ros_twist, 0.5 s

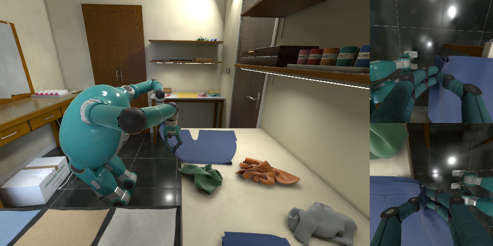R 437 -174 874, -1 0 -100, -100 -2 1, 0, tips 0 -19 143, 12 -4 144, -12 -5 144. L 326 235 870, -1 1 -100, 100 2 -1, 0, tips 0 18 143, 12 5 144, -12 5 144. Base. Camera 497 -1001 1347, 1 93 -36, 100 -1 1

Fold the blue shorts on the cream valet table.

right_twist: {linear: {x: 0.011, y: -0.001, z: 0.009}, angular: {x: 0.00, y: 0.00, z: 0.00}}
right_gripper: {position: 0.000}
right_thumb: {thumb_x: 0.000, thumb_y: 0.002, thumb_z: 0.001}
right_index: {index_x: 0.000, index_y: -0.003, index_z: 0.000}
right_middle: {middle_x: 0.000, middle_y: 0.000, middle_z: 0.000}
left_twist: {linear: {x: 0.040, y: -0.001, z: 0.043}, angular: {x: 0.00, y: 0.00, z: 0.00}}
left_gripper: {position: 0.000}
left_thumb: {thumb_x: 0.000, thumb_y: 0.000, thumb_z: 0.000}
left_index: {index_x: 0.000, index_y: 0.000, index_z: 0.000}
left_middle: {middle_x: 0.000, middle_y: 0.000, middle_z: 0.000}
cmd_vel: {linear: {x: -0.001, y: 0.000}, angular: {z: 0.000}}
